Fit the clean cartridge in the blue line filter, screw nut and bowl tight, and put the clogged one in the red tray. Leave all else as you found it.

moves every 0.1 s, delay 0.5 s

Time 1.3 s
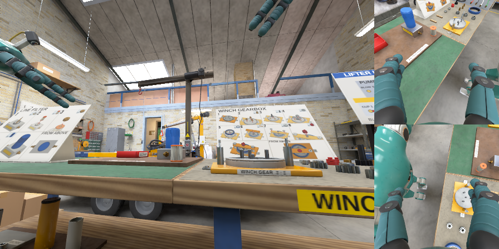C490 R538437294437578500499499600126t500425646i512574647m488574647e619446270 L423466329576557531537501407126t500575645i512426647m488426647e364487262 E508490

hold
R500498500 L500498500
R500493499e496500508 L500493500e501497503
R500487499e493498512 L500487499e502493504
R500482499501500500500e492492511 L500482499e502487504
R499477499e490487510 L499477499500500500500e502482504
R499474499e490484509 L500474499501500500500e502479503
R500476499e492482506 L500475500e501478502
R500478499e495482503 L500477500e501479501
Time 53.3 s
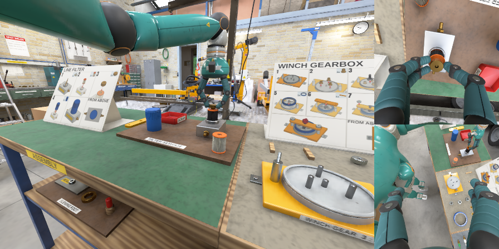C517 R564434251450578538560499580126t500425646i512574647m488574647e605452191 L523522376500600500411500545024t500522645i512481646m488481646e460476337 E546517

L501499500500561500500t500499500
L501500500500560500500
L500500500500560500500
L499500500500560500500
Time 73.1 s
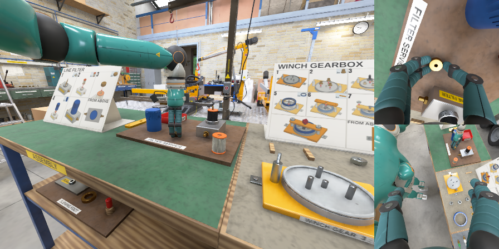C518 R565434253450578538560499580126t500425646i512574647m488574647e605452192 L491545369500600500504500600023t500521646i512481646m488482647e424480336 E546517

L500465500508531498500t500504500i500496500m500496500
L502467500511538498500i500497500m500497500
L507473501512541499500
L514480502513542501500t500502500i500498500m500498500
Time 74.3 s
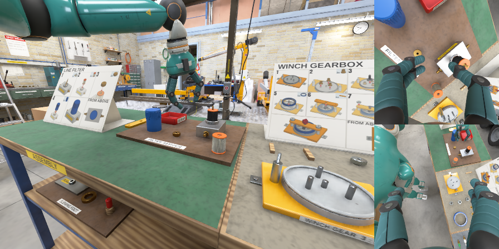C518 R565434253450578538560499580126t500425646i512574647m488574647e605452192 L502518372517595526593476529046t500532646i512469647m488469647e420469335 E546517

L516500503511519505500
L510500502507512503500
hold
L501500501501501500500
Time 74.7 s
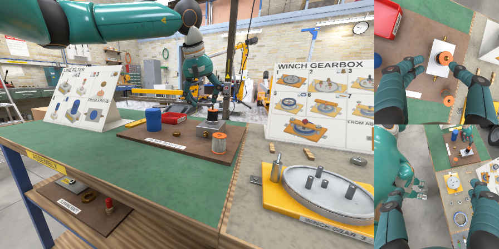C518 R565434253450578538560499580126t500425646i512574647m488574647e605452192 L515518375524590537595484475048t500533646i512468647m488468647e427473337 E546517

L500500500
L500500500500500500500
hold
hold
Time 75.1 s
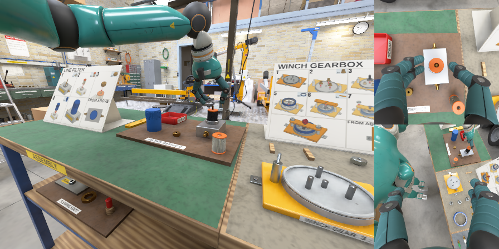C518 R564434253450578538560499580126t500425646i512574647m488574647e605452192 L523518376529585543583500445049t500533646i512468647m488467647e432474338 E546517

hold
L500502499
L500505499
L500509500
L500512500t500499500i500501500m500501500
L501516500
L501518500
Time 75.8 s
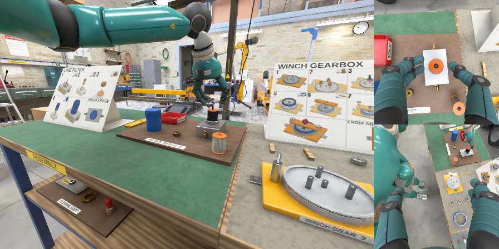C518 R565434253450578538560499580126t500425646i512574647m488574647e605452192 L523518376529585544583500444049t500533646i512468647m488467647e432474338 E546517

L500518500i500501500m500501500e500504500
L500515500m500501500
L500509500
L500506500t500495500i500504500m500505500
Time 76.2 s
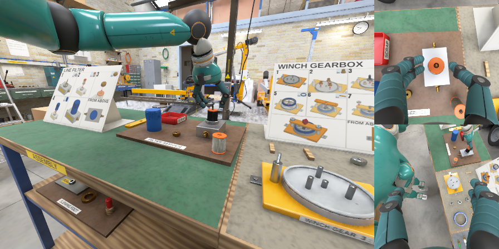C518 R565434253450578538560499580126t500425646i512574647m488574647e605452192 L523522376529585544583500444048t500533646i512468647m488468647e432475338 E546517

Lt500487500i500512500m500513500
Li500512500
Lt500497499i500502500m500503499
Lt500495497i500503498m500503498
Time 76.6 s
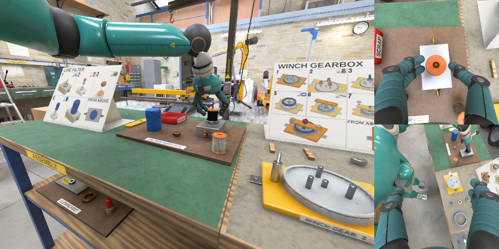C518 R565434253450578538560499580126t500425646i512574647m488574647e605452192 L523529376529585544583500444047t500532646i512469647m488469647e432478338 E546517

Lt500491496i500505498m500506497
Lt500490497i500506498
hold
Lm500507499
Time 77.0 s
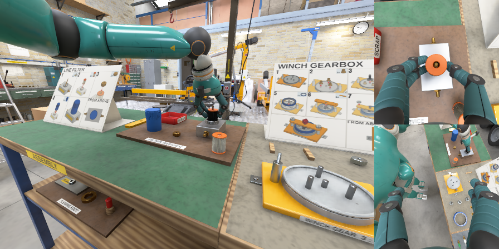C518 R564434253450578538560499580126t500425646i512574647m488574647e605452192 L523530376529585544583500444032t500525647i512476647m488476648e432478338 E546517

hold
L500497500
L500492500
L500484500
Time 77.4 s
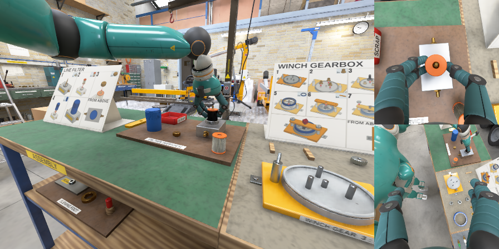C518 R565434253450578538560499580126t500425646i512574647m488574647e605452192 L523530376529585544583500444031t500524645i512476646m488476646e432478338 E546517

L500478500
L499472499
L499468500
L498467501
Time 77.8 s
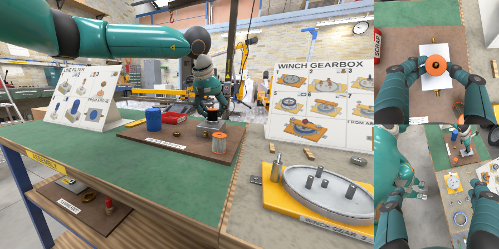C518 R565434253450578538560499580126t500425646i512574647m488574647e605452192 L523530376529585543583500444031t500524645i512476646m488476647e432478338 E546517

L496469504
L490476511500498500500
L483483518500496500500
L475491526499494501500
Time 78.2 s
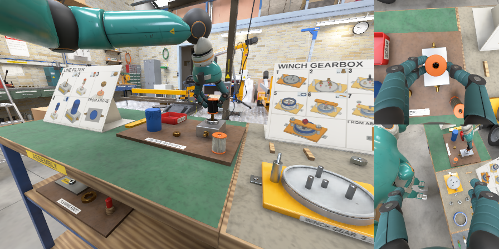C518 R565434253450578538560499580126t500425646i512574647m488574647e605452192 L523519376529585544583500444031t500524645i512476646m488476647e432474338 E546517

L469497532499493501500
L466501535500493500500
L466504535500493500500
L467508535500493500500
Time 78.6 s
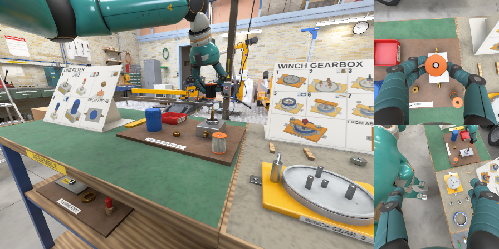C517 R565434253450578538560499580126t500425646i512574647m488574647e605452192 L520508379529585544584500446031t500524645i512476646m488476647e431469338 E546517

L469514533500492500500
L471520530501492500500
L473525528501492500500
L474528528501492500500
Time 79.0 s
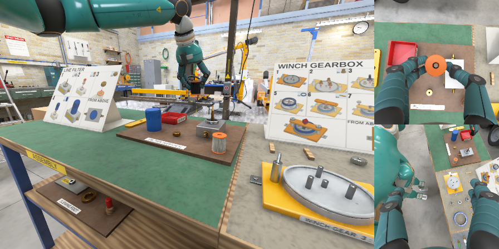C518 R565434253450578538560499580126t500425646i512574647m488574647e605452192 L507507393524586546589500455031t500524645i512476646m488476647e425467337 E546517

L475528527501493500500
L477526523501494500500
L481521519501495500500
L488515513500496500500
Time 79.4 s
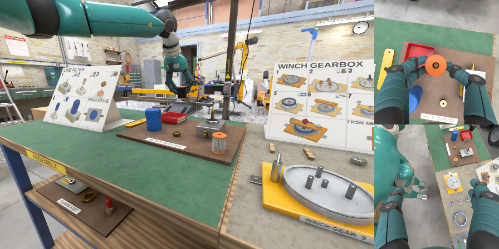C518 R565434253450578538560499580126t500425646i512574647m488574647e605452192 L493513407518586548594500465031t500524645i512476646m488476647e422468336 E546517

L492509508500497500500
L496504504
hold
hold
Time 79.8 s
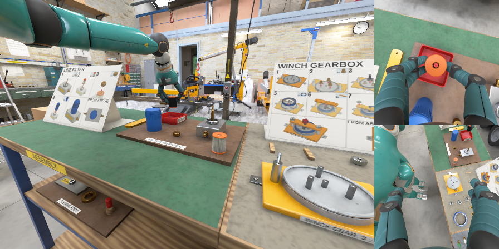C518 R565434253450578538560499580126t500425646i512574647m488574647e605452192 L484524417514585551596500474031t500524645i512476646m488476647e422473336 E546517

hold
hold
hold
hold
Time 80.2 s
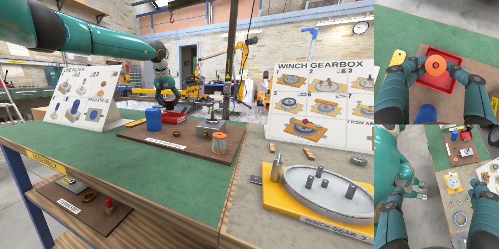C518 R564434253450578538560499580126t500425646i512574647m488574647e605452192 L480528421512585551598500478031t500524645i512476646m488476647e422475336 E546517

L501501498
L503504497
L503508496t500493498i500507498m500508497
L504512495
L504516495
L503518496
L501516498
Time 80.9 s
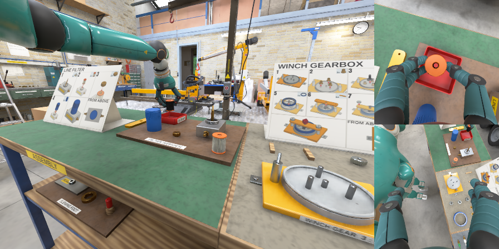C518 R565434253450578538560499580126t500425646i512574647m488574647e605452192 L480528421512585551597500478031t500524645i512476646m488476647e422475336 E546517

L500512500
L500508500
L500505500t500494498i500504499m500505499
Lt500498500i500501500m500502500
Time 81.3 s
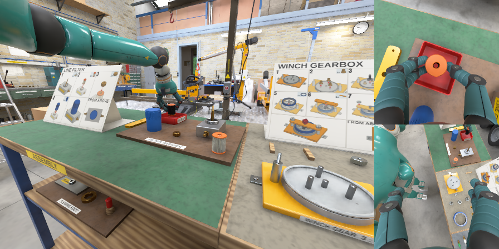C518 R565434253450578538560499580126t500425646i512574647m488574647e605452192 L482533419512585551597500478031t500524645i512476646m488476646e422477336 E546517

Lt500501500i500499500m500499500
Lt500502500i500498500m500498500
Lt500503500i500497500m500497500
Lt500504500i500496500m500496500
